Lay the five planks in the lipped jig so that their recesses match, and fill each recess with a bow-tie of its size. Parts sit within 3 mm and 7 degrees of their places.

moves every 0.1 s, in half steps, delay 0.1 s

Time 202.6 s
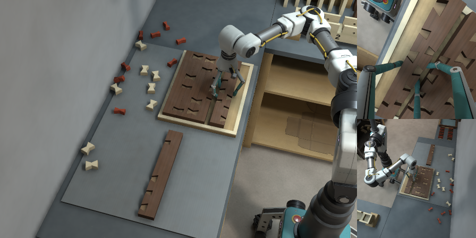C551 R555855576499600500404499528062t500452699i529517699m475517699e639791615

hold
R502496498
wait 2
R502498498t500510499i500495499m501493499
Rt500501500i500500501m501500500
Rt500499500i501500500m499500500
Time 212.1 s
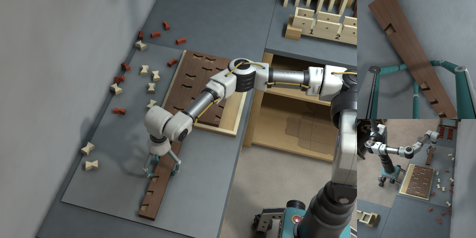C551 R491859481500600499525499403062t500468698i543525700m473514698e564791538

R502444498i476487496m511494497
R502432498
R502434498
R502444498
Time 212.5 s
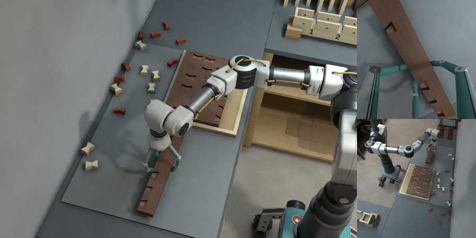C551 R491851481500600500525500403059t500470698i542526700m474509697e564788538

R502460498i479484496m511502498
R502476498
R502488498
hold
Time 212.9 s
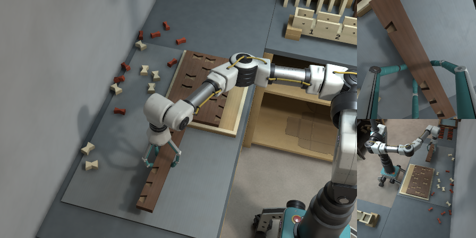C551 R491845481500600499525499403059t500469698i542525700m474510697e564784537

Rm511503498
hold
hold
B500497500
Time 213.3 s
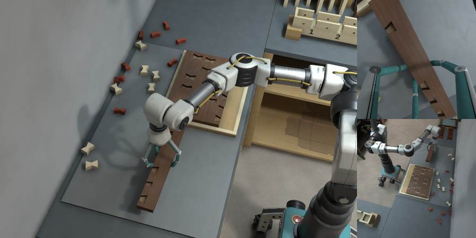C551 R491845481500600499525500403059t500470698i543525700m475510697e564784537

B500490500
Rm512503498 B500480500
B500468500
B500457500
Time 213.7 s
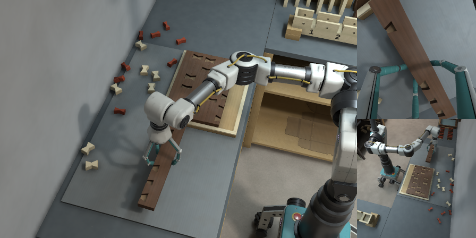C551 R492845484500600500525500403059t500470698i543525700m475511697e565784541

B500448500
B500442500
B499437500
Rm512504498 B499433500
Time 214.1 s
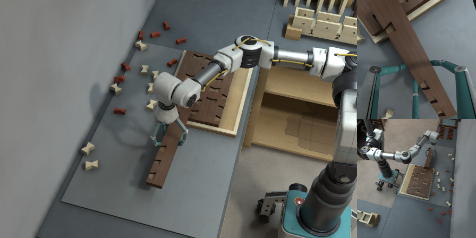C551 R498845507500600500524500403059t500470698i543525700m475511697e571784562

B500431500
B500430500
B500432500
B500435500
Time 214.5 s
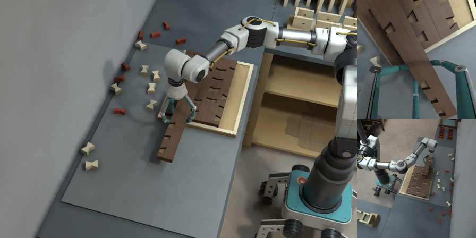C551 R507845538500600499525500403059t500470698i544525700m476512697e580784595

Ri476486496 B500440500
B499446500
B499455500
B500464500
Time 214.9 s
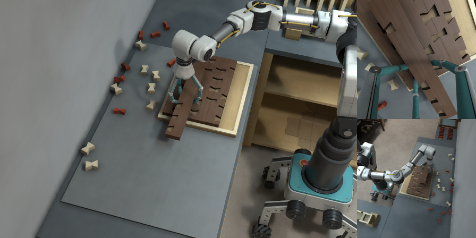C551 R513845559500600499525499403059t500470698i543525700m476512697e585784612

B500475500
B500486500
hold
hold
